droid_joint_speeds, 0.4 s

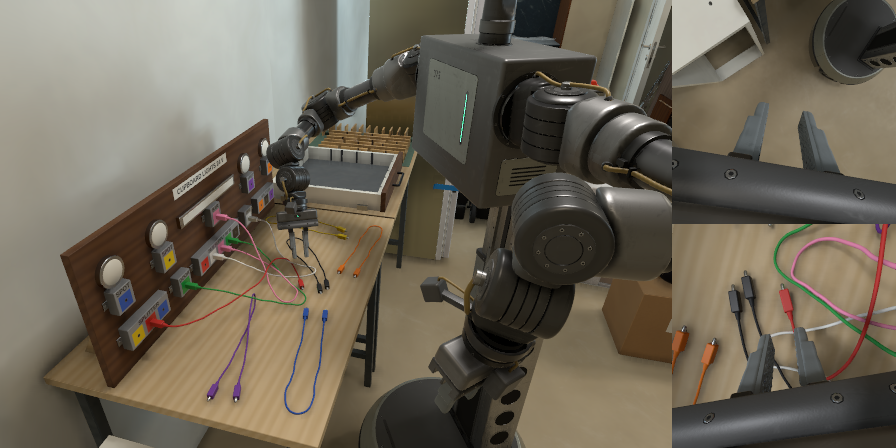R joints 53 46 -81 105 -57 -13 47, 426 -200 895, 0 42 -91, 100 -1 0, 22. L joints 85 95 -84 125 -80 11 49, 316 492 1101, 8 -25 -97, -95 -31 0, 32. Torso joints 886. Base. Camera 552 843 1572, -19 -85 -49, -98 21 0

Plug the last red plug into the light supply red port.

[0.06, -0.15, -0.01, -0.11, -0.08, 0.03, -0.04, 0.80, -0.01, 0.04, 0.00, 0.01, 0.01, 0.00, 0.01, 0.71, 0.000, 0.000, 0.000, -0.091]
